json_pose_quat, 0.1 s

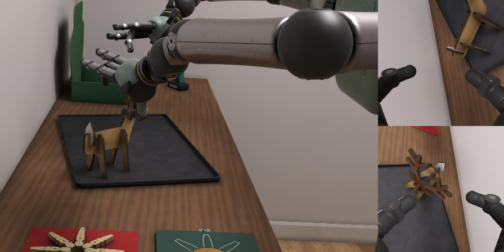R 584 -242 274, 43 71 -56, 82 -5 56, 60, tips 0 -40 137, 23 102 130, 0 38 139, -23 101 131. L 640 -17 228, 45 -70 -55, -59 23 -77, 60, tips 0 39 136, 23 -102 130, 0 -38 139, -23 -99 132. Base. Camera 590 1173 554, -9 -95 -30, -99 7 8
{"right": {"position": [0.584, -0.242, 0.274], "rotation": [0.065, -0.557, -0.684, -0.466], "gripper": 0.060, "thumb": [0.000, -0.040, 0.137], "index": [0.023, 0.102, 0.130], "middle": [0.000, 0.038, 0.139], "ring": [-0.023, 0.101, 0.131]}, "left": {"position": [0.640, -0.017, 0.228], "rotation": [0.043, -0.403, 0.783, -0.471], "gripper": 0.060, "thumb": [0.000, 0.039, 0.136], "index": [0.023, -0.102, 0.130], "middle": [0.000, -0.038, 0.139], "ring": [-0.023, -0.099, 0.132]}, "base": [0.000, 0.000, 0.000]}

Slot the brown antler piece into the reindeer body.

{"right": {"position": [0.585, -0.243, 0.283], "rotation": [0.063, -0.548, -0.698, -0.456], "index": [0.023, 0.103, 0.129], "ring": [-0.023, 0.103, 0.129]}, "left": {"position": [0.644, -0.010, 0.235], "rotation": [0.046, -0.394, 0.792, -0.464], "thumb": [0.000, 0.040, 0.137], "middle": [0.000, -0.038, 0.138], "ring": [-0.023, -0.103, 0.129]}}
